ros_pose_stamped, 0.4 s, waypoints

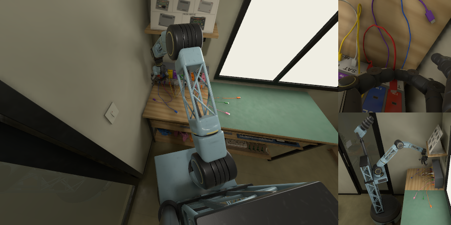R 882 82 922, 10 -7 -99, 4 100 -6, 0, tips 0 -12 158, 30 82 178, 0 7 161, -30 82 178. Base. Camera 11 188 1626, 56 -12 -82, -21 -98 0
pose: {position: {x: 0.8821, y: 0.0816, z: 0.9224}, orientation: {x: 0.020, y: 0.998, z: -0.033, w: 0.050}}
gripper: {position: 0.0000}
thumb: {thumb_x: 0.0000, thumb_y: -0.0119, thumb_z: 0.1577}
index: {index_x: 0.0303, index_y: 0.0824, index_z: 0.1779}
middle: {middle_x: 0.0000, middle_y: 0.0068, middle_z: 0.1606}
ring: {ring_x: -0.0303, ring_y: 0.0817, ring_z: 0.1781}
base: {forward: 0.0000, left: 0.0000, turn_left: 0.000}

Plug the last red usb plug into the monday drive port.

pose: {position: {x: 0.9359, y: 0.0829, z: 0.9034}, orientation: {x: 0.027, y: 0.998, z: -0.033, w: 0.054}}
thumb: {thumb_x: 0.0000, thumb_y: 0.0095, thumb_z: 0.1418}
index: {index_x: 0.0303, index_y: 0.0821, index_z: 0.1780}
middle: {middle_x: 0.0000, middle_y: -0.0274, middle_z: 0.1311}
ring: {ring_x: -0.0303, ring_y: 0.0814, ring_z: 0.1781}
base: {forward: 0.0001, left: 0.0000, turn_left: 0.000}
